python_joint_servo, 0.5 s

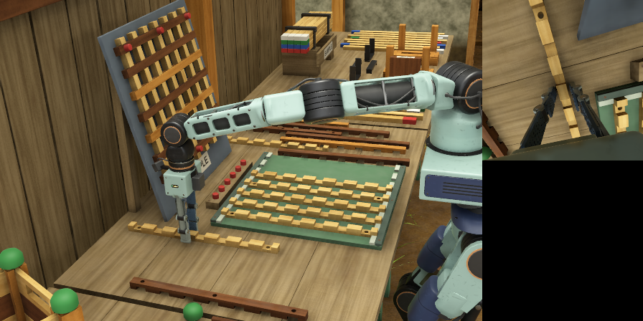R joints 138 -84 119 45 65 75 2, 655 261 23, -1 0 -100, -1 -100 0, 34. Torso joints 387. Base. Camera -4 1531 873, 33 -84 -42, -94 -34 -6
arm.servo_j([2.406, -1.468, 2.071, 0.788, 1.131, 1.307, 0.040])
arm.gripper.move(0.034)
torso.move(0.387)
base.move(0.000, 0.000, 0.000)

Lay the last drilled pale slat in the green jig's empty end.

arm.servo_j([2.406, -1.467, 2.070, 0.788, 1.130, 1.308, 0.040])
arm.gripper.move(0.011)
